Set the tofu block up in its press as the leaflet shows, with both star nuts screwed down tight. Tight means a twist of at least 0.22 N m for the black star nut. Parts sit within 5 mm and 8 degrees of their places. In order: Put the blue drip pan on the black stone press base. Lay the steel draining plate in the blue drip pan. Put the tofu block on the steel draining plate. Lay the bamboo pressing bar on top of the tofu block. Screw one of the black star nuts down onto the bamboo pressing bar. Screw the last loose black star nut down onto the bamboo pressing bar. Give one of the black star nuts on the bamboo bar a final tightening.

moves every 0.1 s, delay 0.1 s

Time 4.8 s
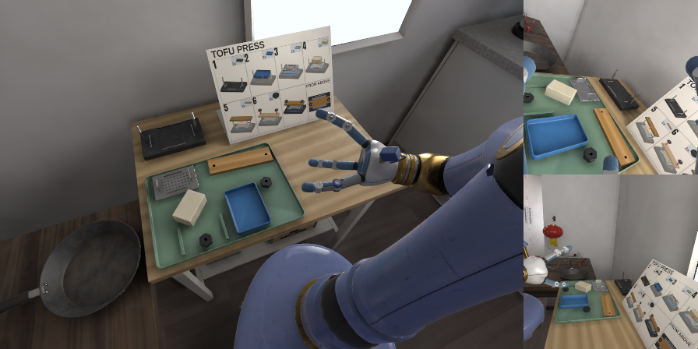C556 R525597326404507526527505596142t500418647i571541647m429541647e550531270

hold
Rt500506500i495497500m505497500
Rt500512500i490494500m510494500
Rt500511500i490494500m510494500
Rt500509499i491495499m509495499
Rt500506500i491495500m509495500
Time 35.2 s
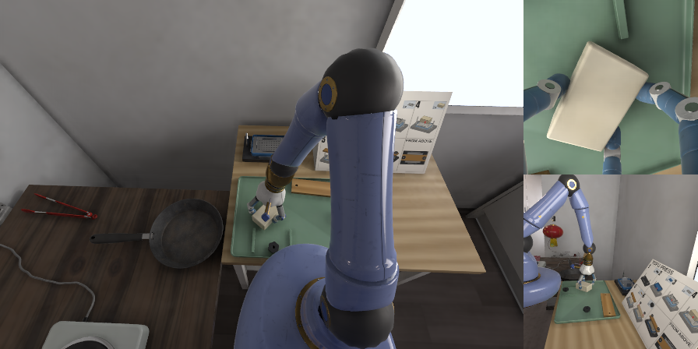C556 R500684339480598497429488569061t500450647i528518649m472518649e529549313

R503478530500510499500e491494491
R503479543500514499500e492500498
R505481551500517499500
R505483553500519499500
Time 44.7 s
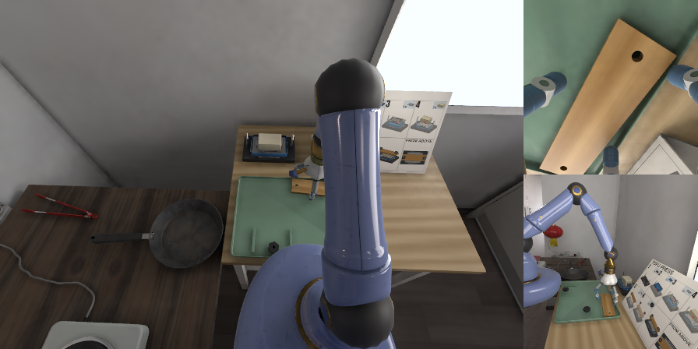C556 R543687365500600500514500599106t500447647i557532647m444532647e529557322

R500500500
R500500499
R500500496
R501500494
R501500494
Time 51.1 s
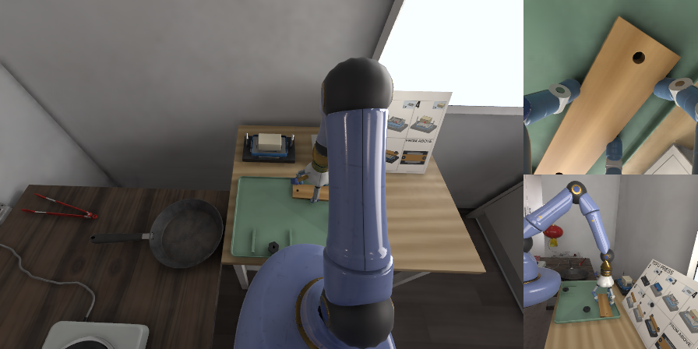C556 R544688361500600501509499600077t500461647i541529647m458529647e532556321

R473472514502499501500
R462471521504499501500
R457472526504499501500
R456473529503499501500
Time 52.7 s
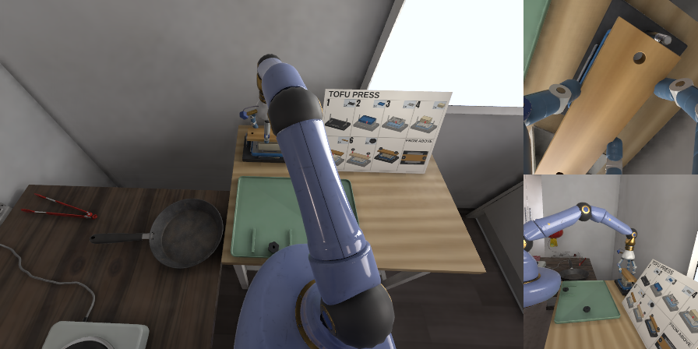C556 R503663407498600498504502600077t500461647i541530647m458529647e513575331

R494499506502500499500
R487500511503500499500
R486502510503501499500
R490502508503501499500
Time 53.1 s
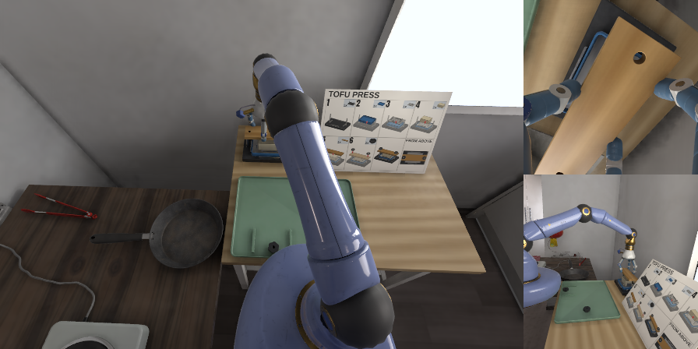C556 R499663410499600502504498600077t500461647i541530647m458529647e511578332

R495501504
hold
R500500500
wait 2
R500502500500499500500
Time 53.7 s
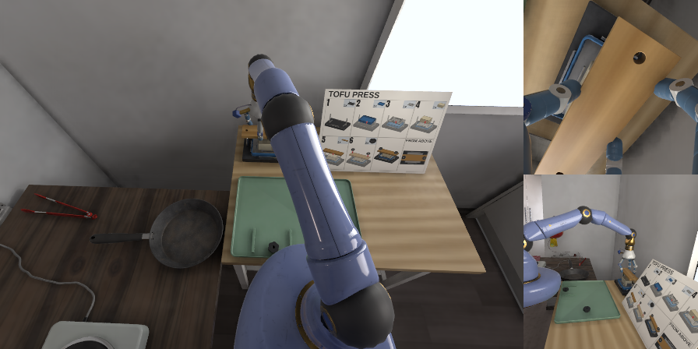C556 R498664412500600503505497600077t500461647i541530647m458529647e510579332

R500504500
R500505500
R500505499
R500505499
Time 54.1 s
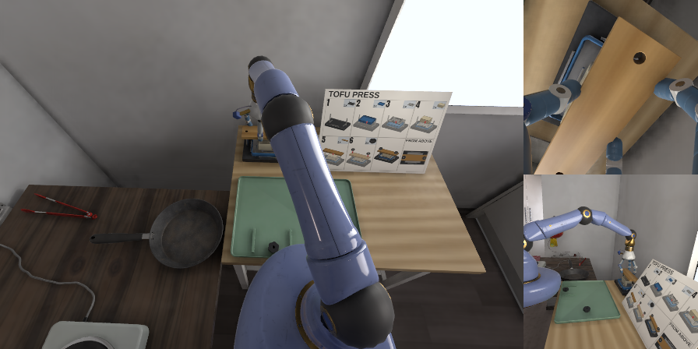C556 R498665412500600503504497600077t500461647i541530647m458529647e510580333

R500505500
R500505500
R500505500
R500505500
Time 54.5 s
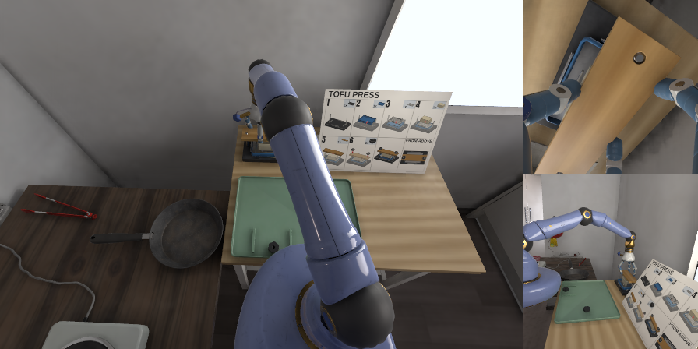C556 R498668411500600503504497600077t500461647i541530647m458529647e510581333

R500505500
R500505500
R500505500
R500504500
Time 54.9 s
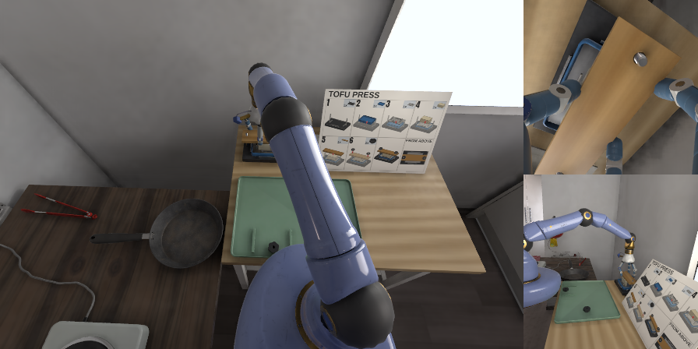C556 R497671412500600503504497600077t500461647i541530647m458529647e510582334

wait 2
Rt500501500i500496500m500496500
R501501500t500501500i500498500m500498500
Rt500499500i501500500m499500500
Ri502501500m498501500
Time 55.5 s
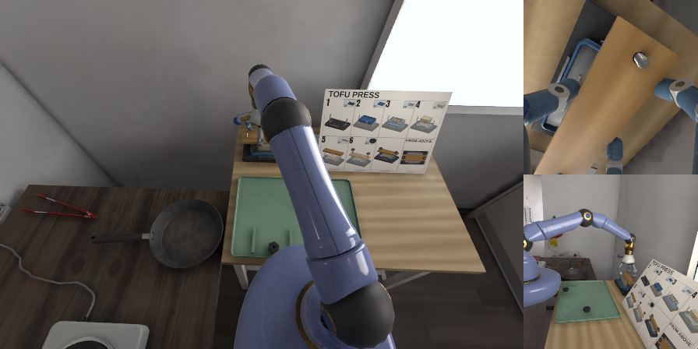C556 R498671412500600503504497600079t500459647i541530647m458530647e510583334

Rt500499500i503501500m497501500
Rt500498500i503501500m497501500
Rt500491500i508502500m492502500
Rt500482500i513503500m487503500
Rt500479499i516504499m484505499
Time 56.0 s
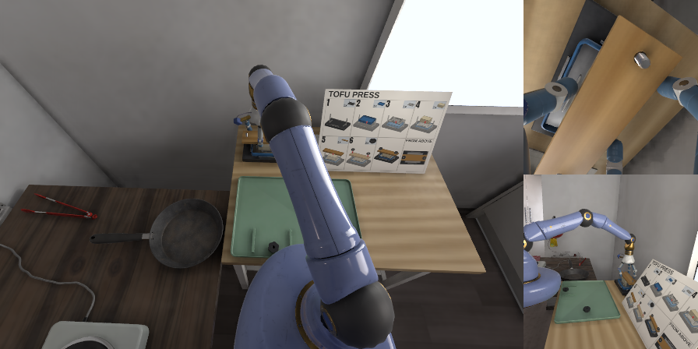C556 R498672412500600503504497600087t500456647i545532647m454532647e510583334

Rt500485500
Ri505501499m495501499
Ri500499500m500499500
R500497500i498498500m502498500
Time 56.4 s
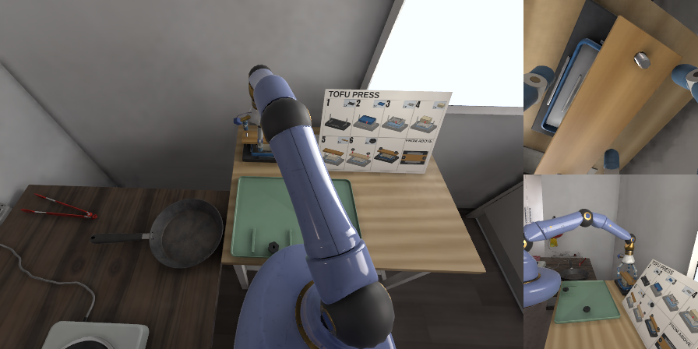C556 R498672412500600503504497600120t500434647i559535647m440536647e510583334

R500488500i498498500m503498500
R500481500
R500481500
R500485500
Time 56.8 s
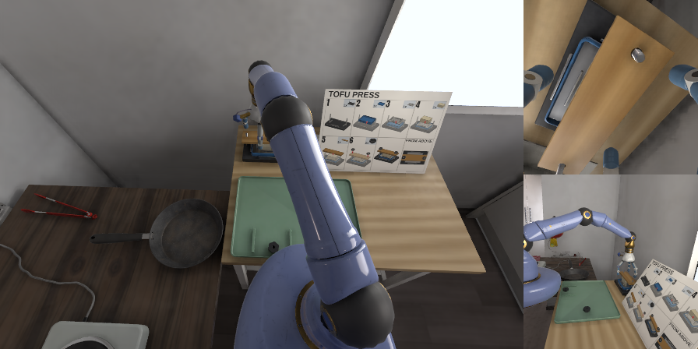C556 R498667412500600503504497600117t500434647i558533647m442534647e510581333

R500492500
hold
hold
R509498489502498500500t500499500i499500500m501499500e498480489
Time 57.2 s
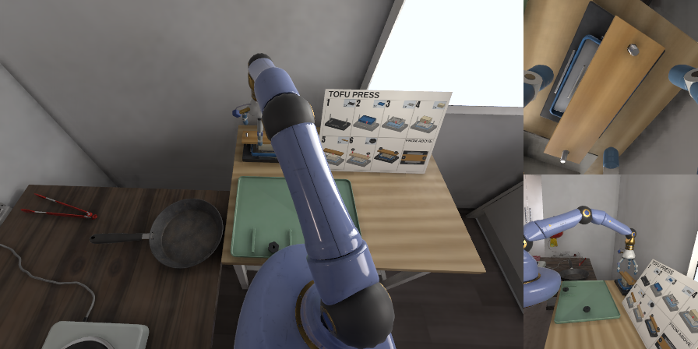C556 R498663412500600503504497600116t500434647i558533647m442534647e511579332

R520496477505497500500t500505500i494497500m506496500e501460477
R529496464507497501500t500510500i490494500m510494500e507450469
R536500457509496500500t500510500i490494500m510494500
R541502452509495499500t500508500i490494500m510494500
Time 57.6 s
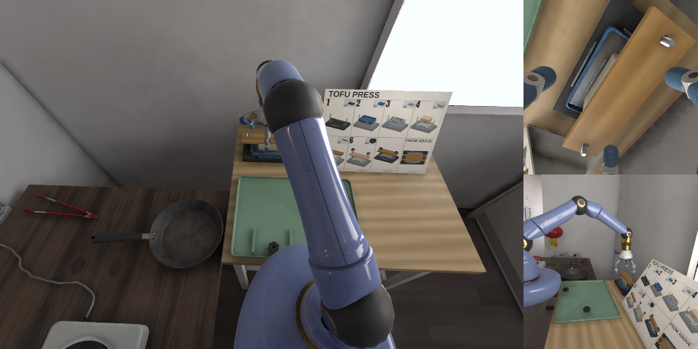C556 R505662403499599510500490599105t500439647i552531647m448530647e512565324

R542504449508494499500i490494500m510494500
R542506449506495499500t500504500i490494500m510494500
R542508450503495499500t500506500i490494500m510494500
R541510451499495498500t500508500i490494500m510494500
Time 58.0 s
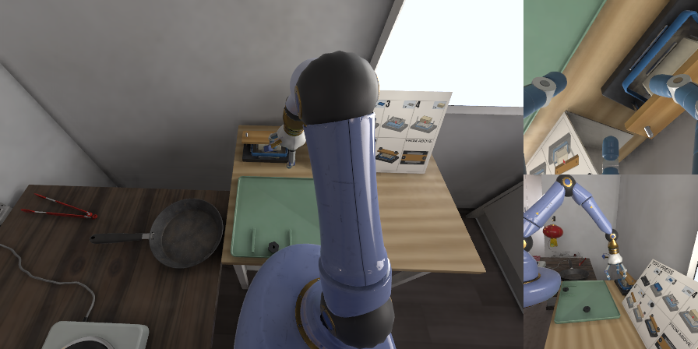C556 R525664379498597525491475596079t500448647i539523647m461522647e526544306

R541512452496495498500t500510500i491495500m509495500
R540514453493495498500t500512500i495497500m505498500
R540515453491495499500t500512500i497498500m503498500
R539517455490495499500t500505499i492495498m508496498
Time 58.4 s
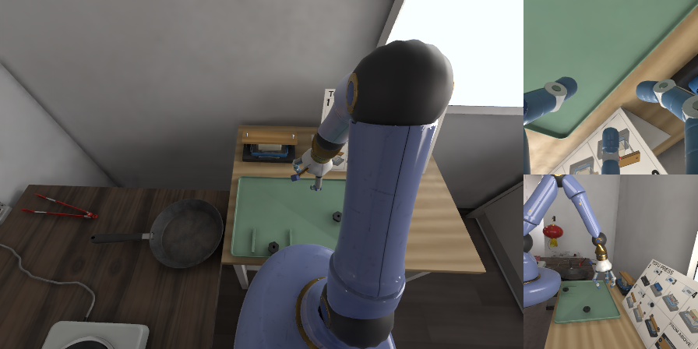C556 R541669361499598521483479596058t500458647i530517647m470517647e535541302

R538517457489495498500t500502500i499499500m501499500
R534517461489495498500t500502500
R529516467490496499500i503502501
R520516478493498500500
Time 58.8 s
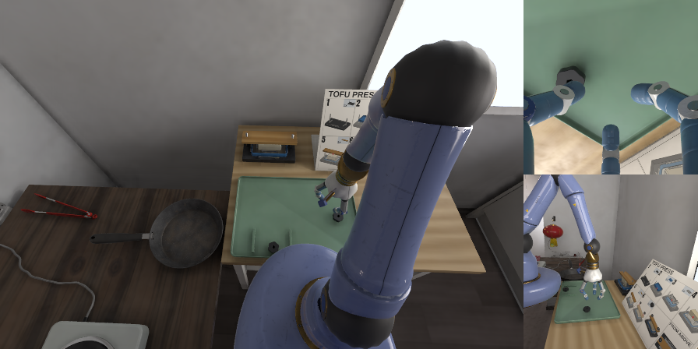C556 R559677340499600505475495597049t500465647i528516646m472516646e546542304

R511515487496499499500
R504509495
R501503498
hold
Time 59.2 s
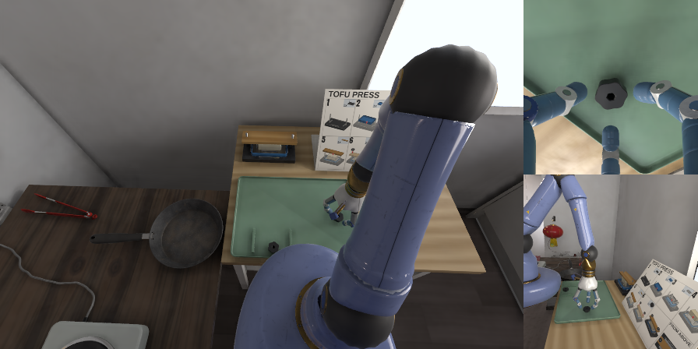C556 R563682335500600500473500596050t500467647i528516647m472516647e548545307

hold
R499501501500495500500
R499503501500490500500
R499506500500489500500
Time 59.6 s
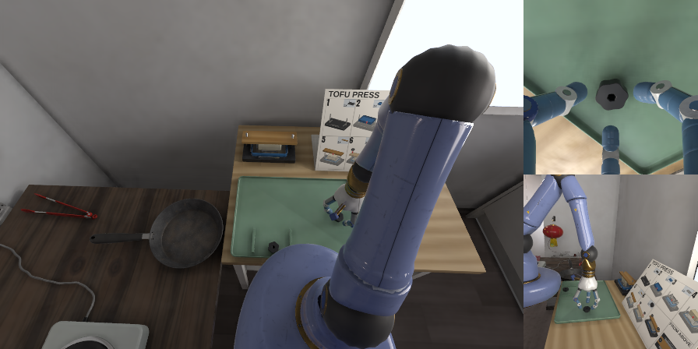C556 R563683335500600500468500595050t500467647i529516647m472516647e549545307

R499507499500491501500
R499505499500495501500
R500502500500498500500
hold
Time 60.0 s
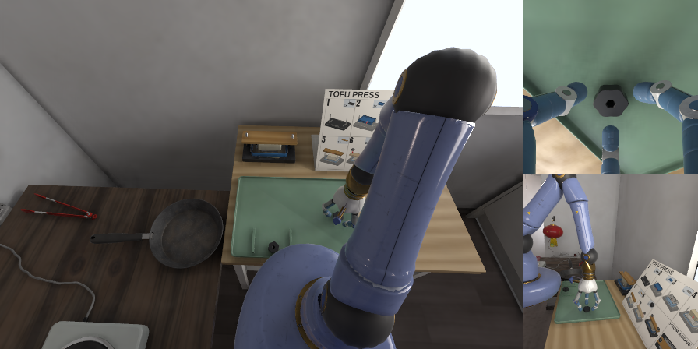C556 R562685335499600500458500591050t500467647i529516647m472516647e551546309

hold
R500504500t500503500i497499500m502499500
R500508500t500506500i495497500m504498500
R500506500m504498500
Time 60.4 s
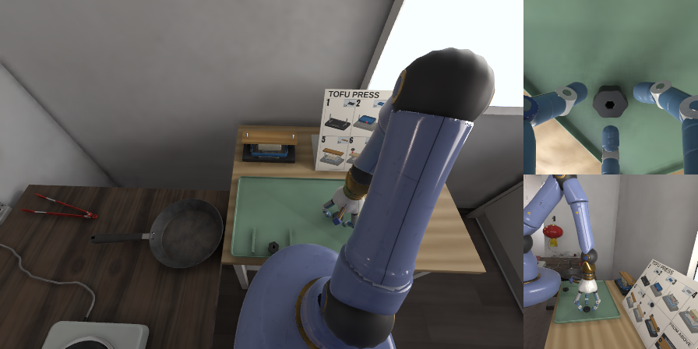C556 R562686335500600500458500591049t500467647i528516647m472516647e551547310

Rt500506500i495497500m504498500
Rt500506500i495497500m504498500
Rt500506500i495497500m504498500
Rt500506500i495497500m504498500
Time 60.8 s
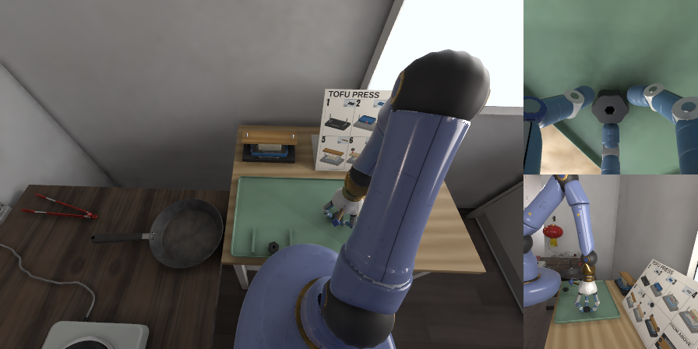C556 R562687335499600500458500591036t500475647i522513647m477514647e552548311

Rt500501500i498499500m504497500
Rt500504498i494497497m505497498
Rt500510495i487493493m512493494
Rt500514493i483490490m517491491
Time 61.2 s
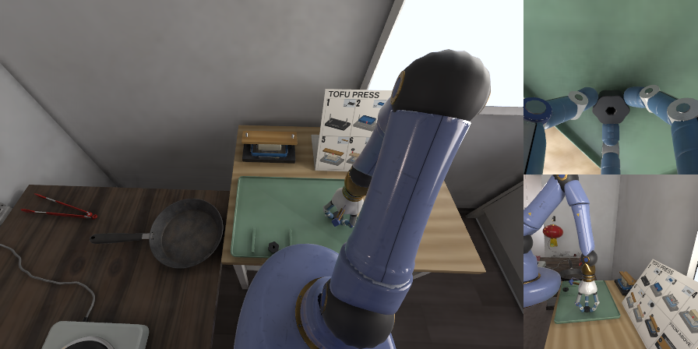C556 R562687335500600500458500591030t500478647i519511647m479512647e552548311

Rt500511495i487492493m514492493
Rt500510496i487493494
hold
hold
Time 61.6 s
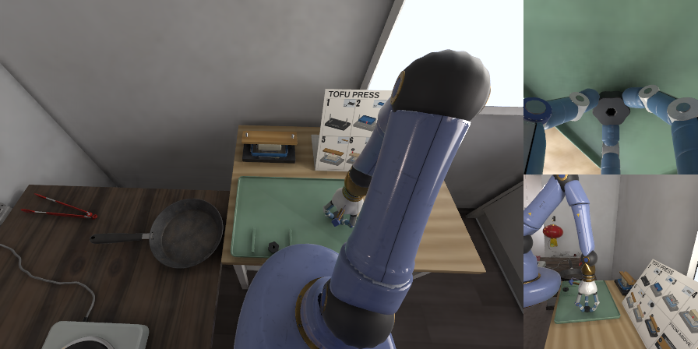C556 R562687335500600500458500591028t500479646i519510646m479512646e552548311

R497489506501494500500
R494479514503486499500
R488476525505475499500
R483477536507465498500t500511496i486494494m514492493
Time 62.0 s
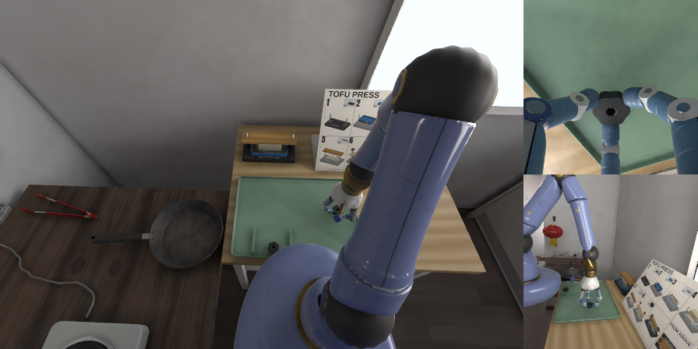C556 R561681339500600503444498583028t500479646i519510646m479512646e550545308

R481478542508460496500t500512495i484493492m516491492
R479478544508458495500t500514494i482492491m518490491
R478480545507456494500i481491490m519489490
R478481547505455493500e496503506
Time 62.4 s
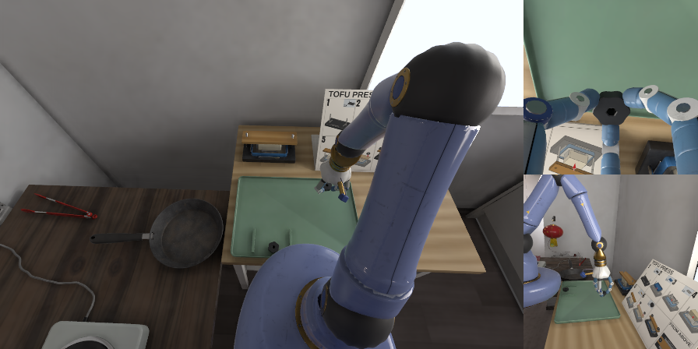C556 R551671361501599516403497526028t500480646i519511646m479512646e547542304

R478482548502456493500e498507512
R478484548500456493500e502512517
R478487549498456493500
R477489550496456494500
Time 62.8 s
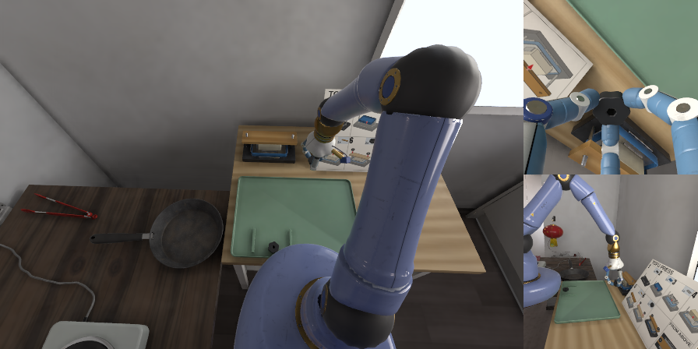C556 R542664379501599516406507467028t500480646i519511646m479512646e546545309

R478491549493457496500
R479492546492459497500
R482494542493464498500
R484497536494469499500
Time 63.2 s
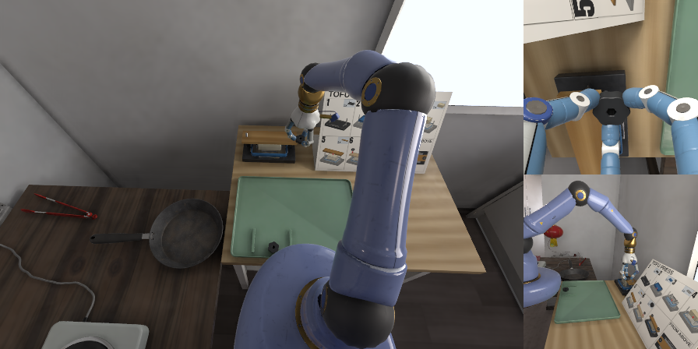C556 R532660402500600504450503413028t500480646i519511646m479512646e548564327

R488504525496478500500
R493508514499487501500
R497505506
R500501502501499500500
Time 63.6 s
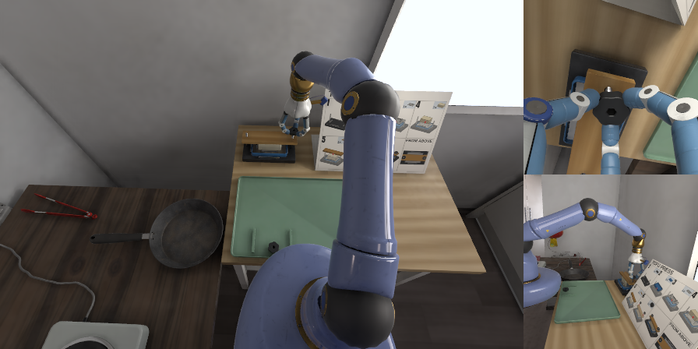C556 R528662409499600499471499404028t500480646i519510646m479512646e547574334

Ri481492491m520490490
R500500500
hold
R500502500
R500505500t500511495i484493493m517492492
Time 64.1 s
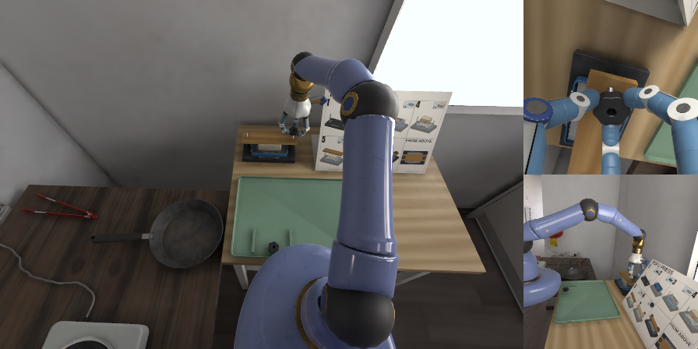C556 R528662409500600500471500404028t500480646i519511646m479512646e547574334

R501506500t500509496i487495494m515493493
R501505500
R500505500i486495494
R500505500
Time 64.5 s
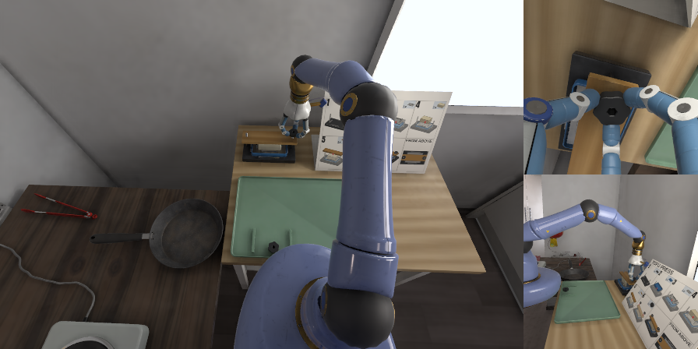C556 R528664409500600500471500404028t500480646i519511646m480513646e547575335

R500503500
Rt500510496i485494494
Rt500511495i483493492m517491491
Rt500509496i486495494m514492493
R500501499500502500500t500510495i484494493m516492492
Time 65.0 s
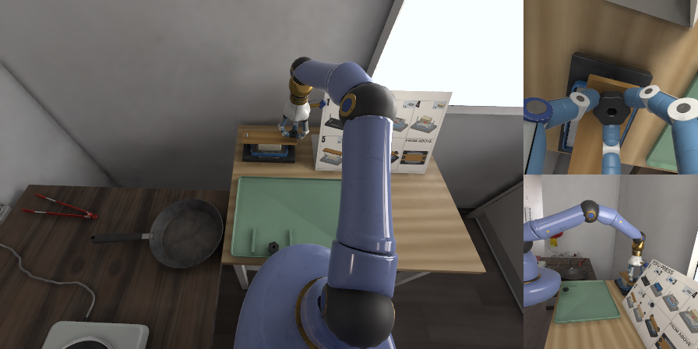C556 R528665410500600500471500404028t500480646i519511646m480512646e547576335

R500500499500513500500t500508497i486495495m514493494
R500500499500527500500t500509496i486495494
R499500500500542500500t500510496i485494494m515492493
R499500500500552500500t500509497i486496495m513493494
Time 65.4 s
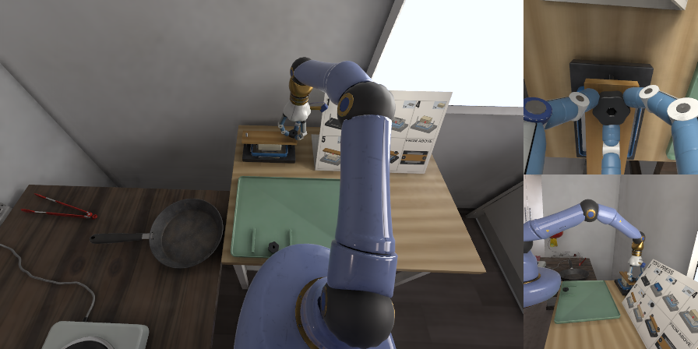C556 R528665409500600500444500417028t500479646i519511646m480512646e545575335

R499500500500556500500t500510496i484495493m515492493
R499500500500557500500t500511495i482494492m516491492
R500500500500557500500t500512495m516490492
R500500501500558500500
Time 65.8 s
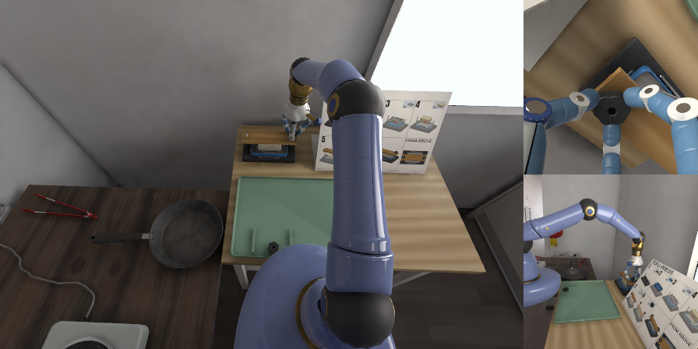C556 R528666409500600500400500498028t500480646i519511646m480513646e539573334

R499500501500558500500
R499500501500557500500t500511495
R500500502500557500500
R500500502500557500500
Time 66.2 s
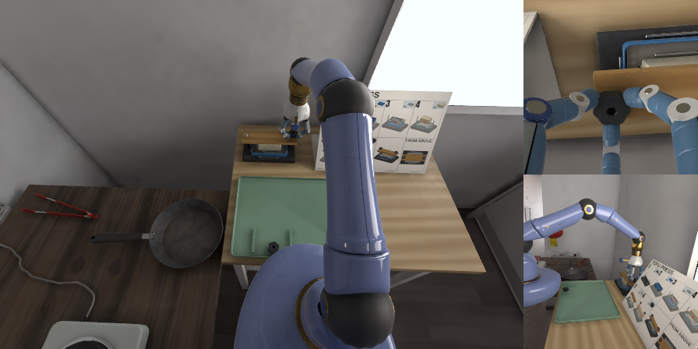C556 R528666409500600500426500568028t500479646i520511646m480512646e535573334

R500500502500558500500
R501500501501558499500
R501500501501557499500
R501500501500557500500
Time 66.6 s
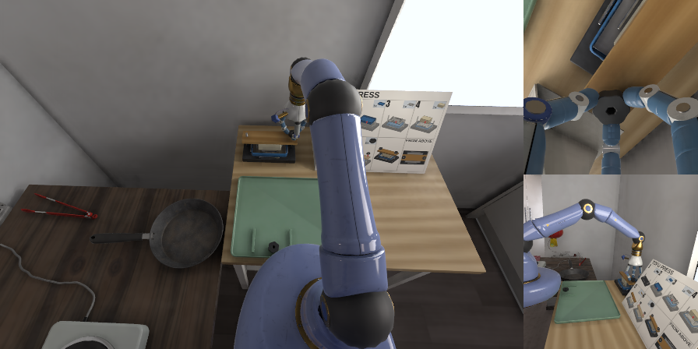C556 R528666409500600500516500599028t500479646i520511646m481512646e529573334

R501500502500557500500
R501500501500558499500
R502500501500558499500
R502500501500558500500e485504499
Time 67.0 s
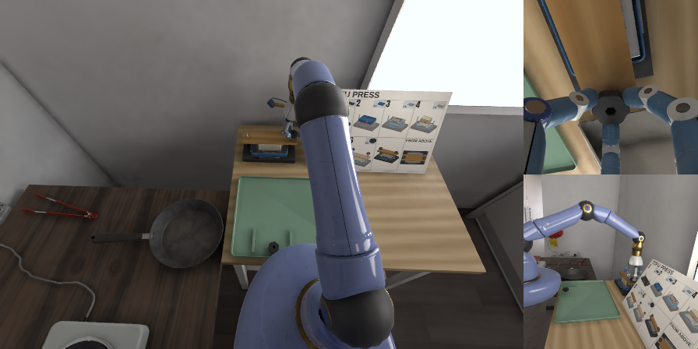C556 R528666409500600500580500560028t500479646i519510646m480512646e525574334

R501500500501557500500
R501500500500557499500
R501500500500557499500
R501500500500558499500
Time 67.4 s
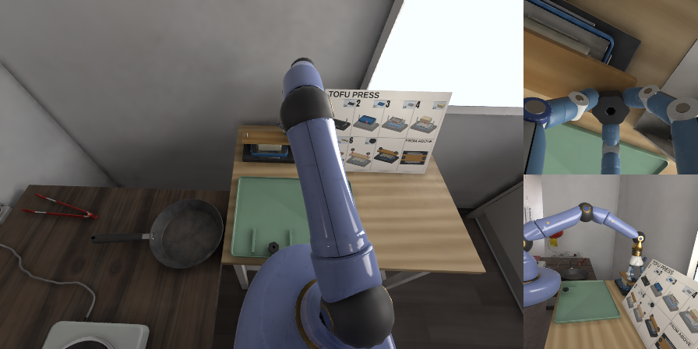C556 R528666409500600500597500477028t500479646i519510646m480511646e519576333

R501500500500558500500
R501500500500553500500
R501500500500533500500
R500500500500512500500
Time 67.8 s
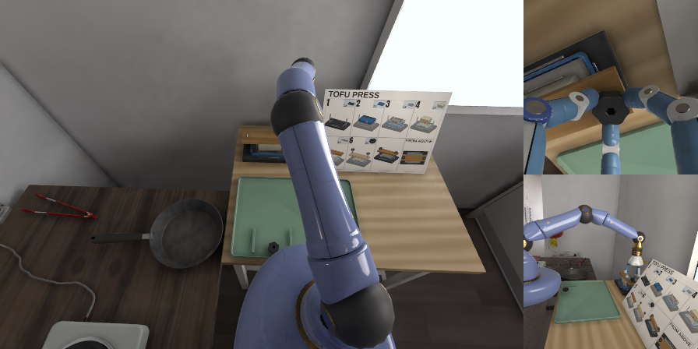C556 R528666409500600500551500414028t500479646i519511646m480512646e515578333

Rt500510496i485496494m514492494
Rt500508497i487497495m511494495
R500500499500498500500t500506497i490498496m509495496
R500500499500495500500t500502499i497499499m503498499
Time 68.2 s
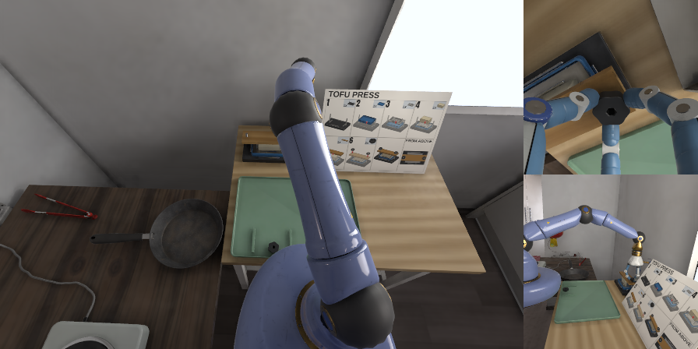C556 R528666409500600500548500412029t500479646i519511646m479512646e514578333

R500500500500488500500t500499500i501500500m501500500
R500500500500469500500m500501500
R500500499500451500500t500499500i502500500m499501500
R501500500500442500500t500498500i502501500m498502500
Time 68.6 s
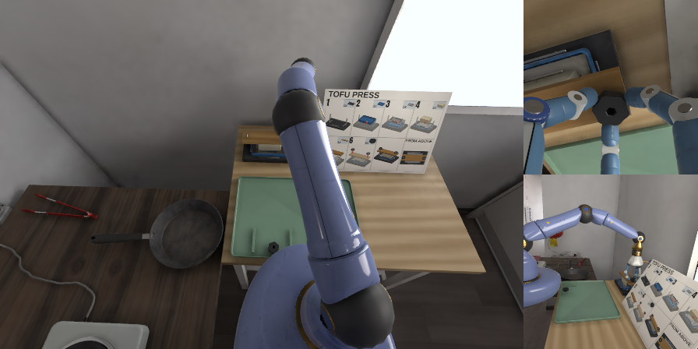C556 R528666409500600500574500433031t500477646i520512647m478512647e515578333

R501500500500441500500t500495500i504502500m496503500
R500500500500442500500t500494500i504502500
R500499500500442500500t500496500i503502500m499501500
R500499500500441500500
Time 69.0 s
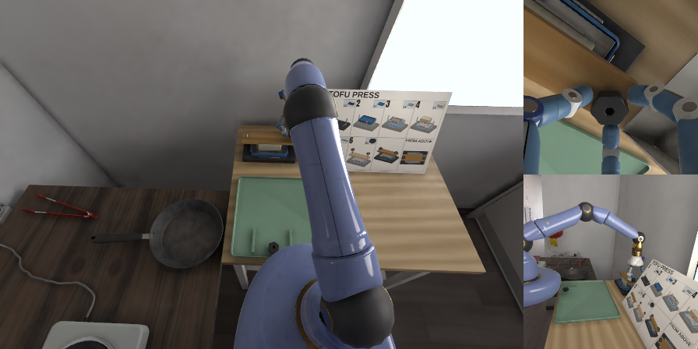C556 R528666409500600500596500527042t500471647i524514647m475515647e522575333

R500500499500441500500
R500500500500442500500
R500500500500442500500
R500500500499441500500
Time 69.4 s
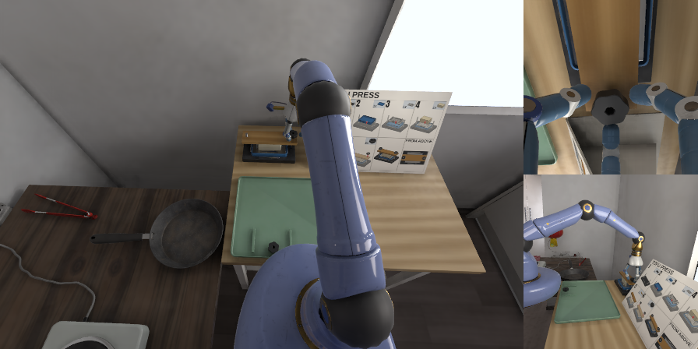C556 R528666409500600501539499592042t500471647i525515647m475515647e527573334

R500500500499442500500
R500500500500441501500
R500500499500441501500
R500500499500442500500e508501501
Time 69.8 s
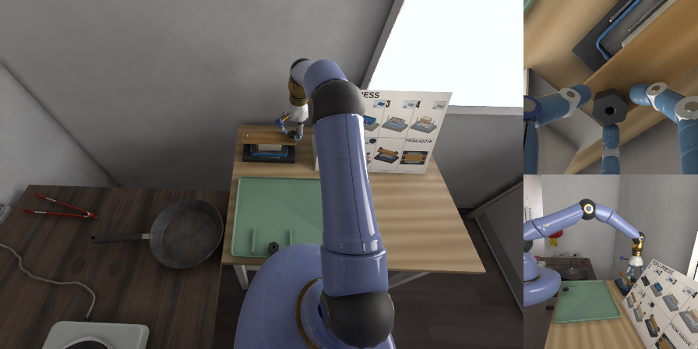C556 R528666409500600500452500588042t500471647i525515647m475515646e533573334

R500500500500442500500
R500500500500441500500
R501500500500442500500
R500500500500442500500
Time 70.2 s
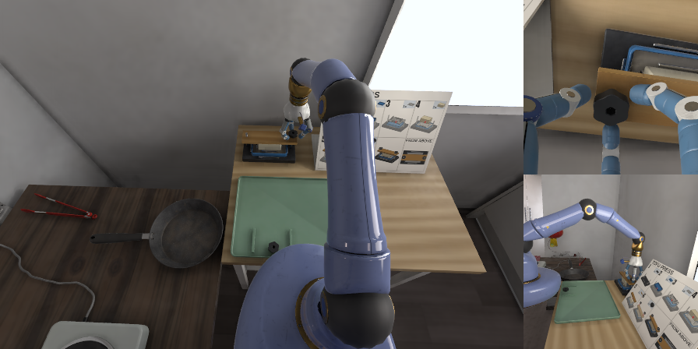C556 R528666409500600500402500519042t500471647i525515647m475515646e537573334

R499500500500441500500
R500500500500442500500
R500500499500441500500
R500500499500441500500
